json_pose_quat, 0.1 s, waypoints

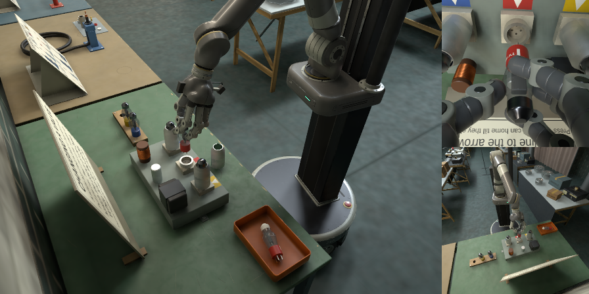R 668 168 213, 37 11 -92, -19 98 4, 28, tips 0 -22 175, 30 1 177, 0 29 179, -30 -1 174. Base. Camera 874 965 880, -28 -68 -67, -93 37 1
{"arm": {"position": [0.668, 0.168, 0.213], "rotation": [0.191, -0.092, 0.977, 0.037], "gripper": 0.028, "thumb": [0.000, -0.022, 0.175], "index": [0.030, 0.001, 0.177], "middle": [0.000, 0.029, 0.179], "ring": [-0.030, -0.001, 0.174]}, "base": [0.000, 0.000, 0.000]}

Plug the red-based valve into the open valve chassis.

{"arm": {"position": [0.667, 0.171, 0.179], "rotation": [0.192, -0.092, 0.976, 0.038], "gripper": 0.014, "thumb": [0.000, -0.003, 0.167], "index": [0.030, 0.002, 0.178], "middle": [0.000, 0.001, 0.169], "ring": [-0.030, -0.004, 0.173]}}
